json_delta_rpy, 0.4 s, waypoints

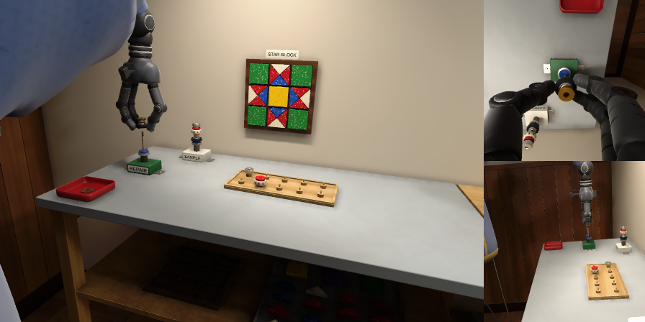R 623 331 144, -2 3 -100, -33 94 3, 26, tips 0 -25 176, 15 23 178, -15 23 178. Camera 105 -457 331, 74 60 -31, 64 -77 3

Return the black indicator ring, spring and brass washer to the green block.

{"arm": {"position": {"x": -0.2, "y": 0.4, "z": -15.7}, "grip": 0.07, "thumb": {"thumb_x": 0.0, "thumb_y": 7.3, "thumb_z": -2.6}, "index": {"index_x": 0.0, "index_y": -5.7, "index_z": -1.8}, "middle": {"middle_x": 0.0, "middle_y": -6.5, "middle_z": -1.7}}}
